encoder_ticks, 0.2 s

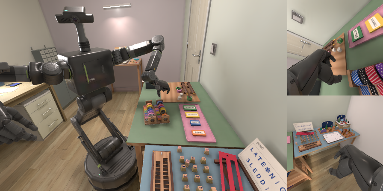R joints 56 112 -46 119 110 -46 35, 379 -414 284, 12 46 -88, 97 -26 0, 21, tips 15 21 125, 15 72 125, 6 43 75, -10 40 66, -21 39 60. L joints 115 46 -137 126 63 -99 134, 373 342 91, -17 25 -95, -52 -84 -13, 34, tips 15 -13 124, 15 -81 126, 7 -43 74, -10 -40 66, -21 -40 59. Torso joints 264. Base. Camera 847 -412 547, -59 66 -46, 76 64 -6
2683,3320,1529,3398,3302,1524,2447,21,15,21,125,15,72,125,6,43,75,-10,40,66,-21,39,60,3361,2577,492,3479,2766,922,3569,34,15,-13,124,15,-81,126,7,-43,74,-10,-40,66,-21,-40,59,264,0,0,2048

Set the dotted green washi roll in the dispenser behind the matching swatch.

2684,3320,1529,3398,3303,1523,2447,21,14,22,125,16,71,125,6,43,75,-10,40,66,-21,39,60,3340,2759,520,3523,2615,922,3547,34,15,-13,124,15,-81,126,7,-43,74,-10,-40,66,-21,-40,59,263,0,0,2048
